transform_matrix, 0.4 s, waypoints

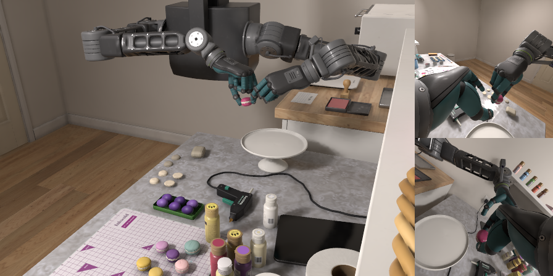R 353 263 244, 10 26 -96, 13 95 28, 16, tips 15 25 124, 15 69 125, 6 45 63, -10 42 56. L 370 317 269, -31 -62 -72, -83 55 -12, 32, tips 15 -14 124, 15 -79 126, 6 -44 74, -10 -40 66. Base. Camera 1382 612 637, -82 -38 -43, -41 91 -3
right matrix: -0.986 0.133 0.100 0.353 0.155 0.952 0.265 0.263 -0.060 0.277 -0.959 0.244; gripper: 0.016; thumb: 0.015 0.025 0.124; index: 0.015 0.069 0.125; middle: 0.006 0.045 0.063; ring: -0.010 0.042 0.056
left matrix: -0.467 -0.828 -0.310 0.370 -0.559 0.548 -0.622 0.317 0.685 -0.118 -0.719 0.269; gripper: 0.032; thumb: 0.015 -0.014 0.124; index: 0.015 -0.079 0.126; middle: 0.006 -0.044 0.074; ring: -0.010 -0.040 0.066
base: 0.000 0.000 0.000

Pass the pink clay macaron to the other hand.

right matrix: -0.991 0.092 0.093 0.341 0.115 0.954 0.278 0.270 -0.063 0.287 -0.956 0.247; gripper: 0.001; thumb: 0.016 0.036 0.122; index: 0.016 0.059 0.123
left matrix: -0.467 -0.828 -0.310 0.366 -0.558 0.548 -0.624 0.310 0.686 -0.118 -0.718 0.266; index: 0.015 -0.079 0.125
